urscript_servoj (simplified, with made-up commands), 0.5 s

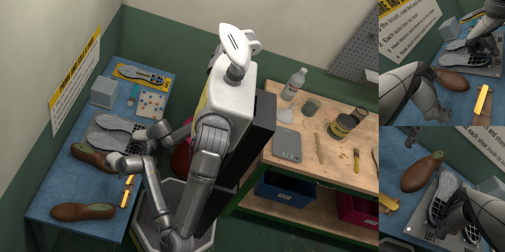R joints -9 8 -60 111 -31 -87 63, 333 -15 27, -12 0 -99, 98 -13 -12, 5, tips 17 36 123, 18 66 124, 7 47 77, -11 44 70. L joints -3 44 -44 134 17 -63 19, 393 174 103, -1 0 -100, -77 64 1, 45, tips 12 -9 132, 16 -93 134, 7 -47 80, -11 -43 71. Torso joints 891. Base. Camera 231 931 1439, -6 -64 -76, -95 -18 24
right: servoj([-0.1494, 0.1384, -1.0553, 1.9383, -0.5324, -1.5192, 1.0980])
right: rq_move(244)
right: set_thumb([0.017, 0.036, 0.123])
right: set_index([0.018, 0.066, 0.124])
right: set_middle([0.007, 0.047, 0.077])
right: set_ring([-0.011, 0.044, 0.070])
left: servoj([-0.0450, 0.7618, -0.7633, 2.3445, 0.2909, -1.1038, 0.3398])
left: rq_move(145)
left: set_thumb([0.012, -0.009, 0.132])
left: set_index([0.016, -0.093, 0.134])
left: set_middle([0.007, -0.047, 0.080])
left: set_ring([-0.011, -0.043, 0.071])
set_torso([0.891])
set_base([0.000, 0.000, 0.0000])

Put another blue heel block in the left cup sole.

right: servoj([-0.2137, 0.3029, -0.9866, 2.1233, -0.5013, -1.5024, 1.0701])
right: rq_move(245)
right: set_thumb([0.017, 0.035, 0.123])
right: set_index([0.019, 0.065, 0.124])
right: set_middle([0.006, 0.047, 0.080])
right: set_ring([-0.011, 0.044, 0.071])
left: servoj([-0.0455, 0.7614, -0.7636, 2.3433, 0.2903, -1.1027, 0.3394])
left: set_thumb([0.012, -0.008, 0.133])
set_base([0.000, 0.000, 0.0003])
